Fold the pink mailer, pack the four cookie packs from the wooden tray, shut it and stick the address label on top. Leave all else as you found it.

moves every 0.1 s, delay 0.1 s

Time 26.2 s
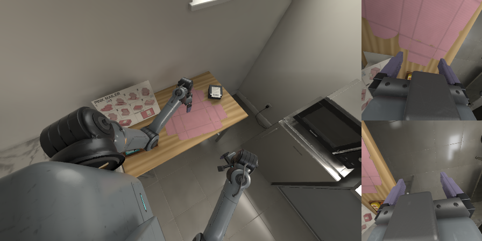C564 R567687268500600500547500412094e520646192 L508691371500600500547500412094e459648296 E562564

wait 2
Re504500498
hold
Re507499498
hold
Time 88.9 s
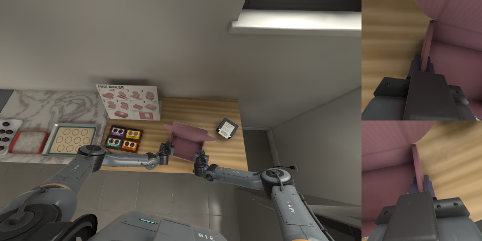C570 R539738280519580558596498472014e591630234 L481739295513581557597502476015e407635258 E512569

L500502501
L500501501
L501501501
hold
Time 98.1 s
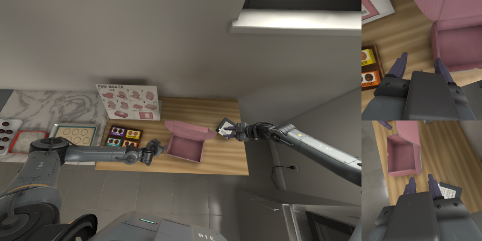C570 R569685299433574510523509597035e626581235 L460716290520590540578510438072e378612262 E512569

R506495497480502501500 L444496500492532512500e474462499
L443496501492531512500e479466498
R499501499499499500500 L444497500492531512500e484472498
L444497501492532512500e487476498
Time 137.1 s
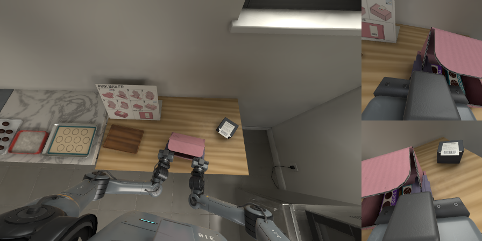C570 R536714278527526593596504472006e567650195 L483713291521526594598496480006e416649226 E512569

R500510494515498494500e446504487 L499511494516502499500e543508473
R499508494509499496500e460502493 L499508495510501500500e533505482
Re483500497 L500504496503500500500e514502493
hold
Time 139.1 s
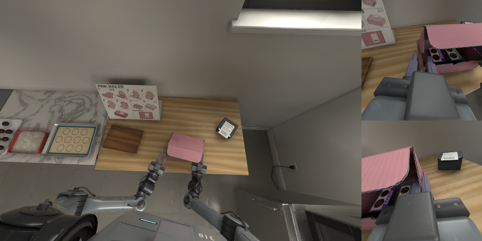C570 R536717275525507596597501474006e552651191 L473710271540534585586518453024e390639218 E512569

L484468495491524523500
L494467496490528524500
L514474499489528519500
L535485501489526513500
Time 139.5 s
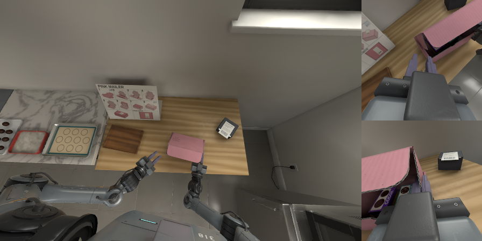C570 R536717275525507596597501474006e552651191 L466695269551564558548535419028e365612236 E512569

L547492503489524509500
L549495504489523507500
L548496505490521507500e533512546
L548496505490521507500
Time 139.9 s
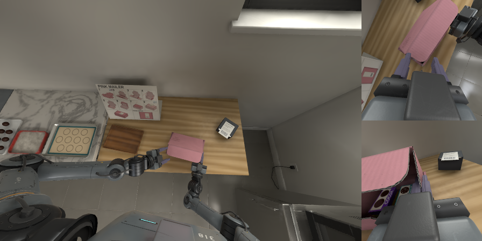C570 R536717275525507596597501475006e552651191 L486692270556578527510526404056e374614253 E512569

L548497505489520507500
L542503505490517506500
L534511505492514505500
L521520504495508503500
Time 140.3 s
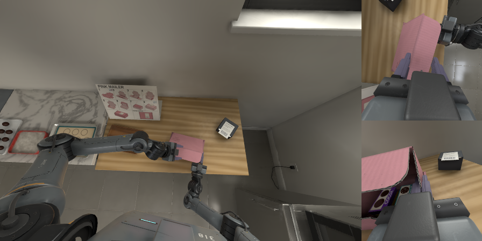C570 R536718275525507596597501475006e552651191 L504692271552586500481512403056e395620270 E512569

R500500500500500500518 L509523504498503501500
L501517501
hold
hold
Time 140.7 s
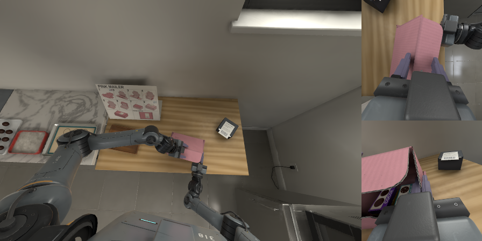C570 R536718275525507597597501475006e552651191 L508699273550586496475510404057e399622270 E512569

hold
L501501500
R500500498
R497499485495497499500
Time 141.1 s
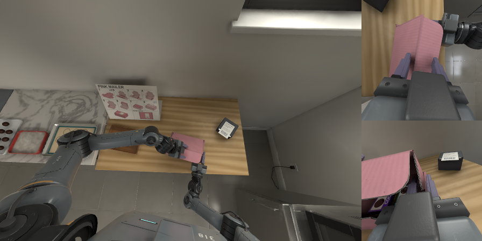C570 R536717275525507596597501475024e552651191 L508700273550586495475509404056e399623270 E512569

R494498469490493497494e544497470
R498497462486490495500e556491465
R501494465483486494500e564485469
R512491479481482493500e577475483
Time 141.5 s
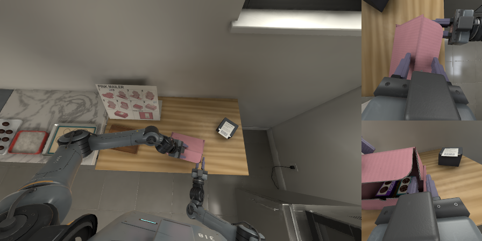C570 R534716263515523596599492487024e576647177 L508700273550586495475509403056e399623270 E512569

R523489493479479492494e586465501
R528488507477476491500e587454518
R528490515476473490495
R521494524478472490500
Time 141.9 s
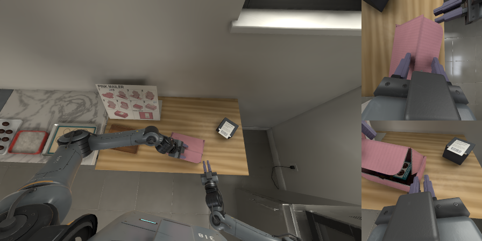C570 R544712260489554584595481524009e612628183 L508700273550586495475509403056e399623270 E512569

R512498533482474491497
R506502540484475492500
R504504545484475492500
R504505549484475491500
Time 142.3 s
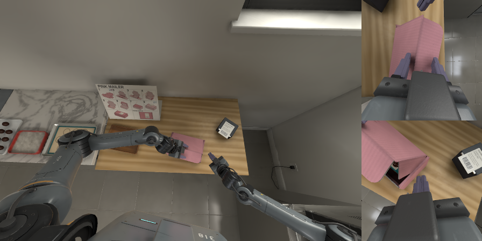C570 R549711272472574561578480560001e622617195 L508700273550586495476509403056e399623270 E512569

R503505553484475491500
R502505555484474492500e473497577
R494507551485476493500e460496580
R484510545486479493500
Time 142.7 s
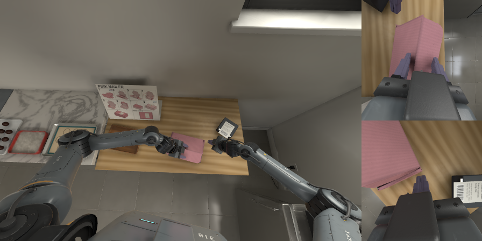C570 R550714297464590526541491591001e611615230 L508700273550586495475509403056e399622270 E512569

R468516531490486495500
R454520518496494497500
R447525506
R447524503500500500500
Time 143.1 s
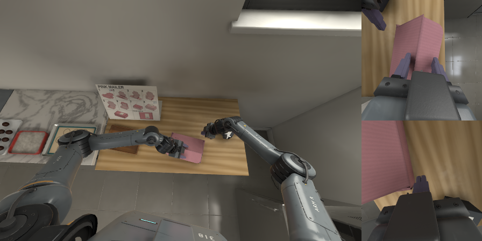C570 R537721308467594509524500597001e593617247 L508700273550586495476509403056e399623270 E512569

R462518496
R481511488
R495506489
hold
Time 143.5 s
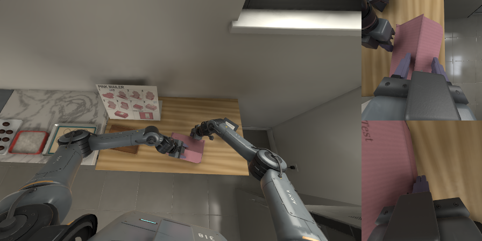C570 R520729306467594508524500597001e580623249 L508700273550586495476509403056e399623270 E512569

hold
L501509502503500499500
L501517504506500498500
L501520504508500498500
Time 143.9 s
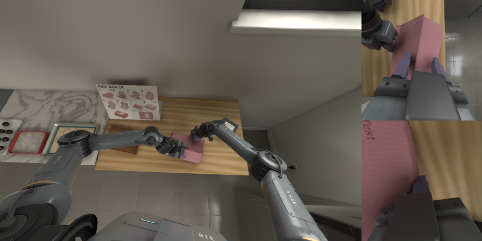C570 R520729305467594509524500597001e580623248 L508702273551586498475512404056e399624268 E512569

L501520505510500498500
L501518502511500497500e496506490
L500517500512499497500e495506489
L499516498513499497500
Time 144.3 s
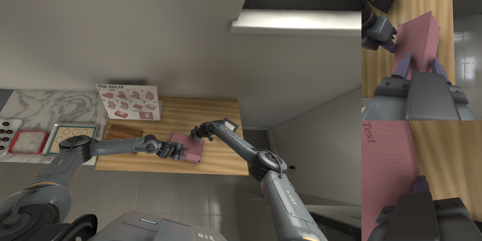C570 R520729305467594509525500597001e580623248 L509710274555583510476527407056e397627264 E512569

L499515497513500497497
L499513497511500497496
L498510497507499498509
L499504497493499502500
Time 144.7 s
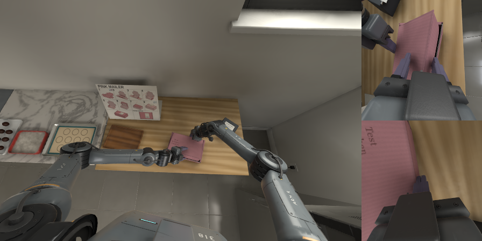C570 R520729305467594509525500597000e580623248 L508715273558578523478543412057e396629259 E512569

R501500499 L500500497478500506500
R509495502 L500499500471501507500
R521488504 L499501498471500508500
R535477501 L499505498474500508500
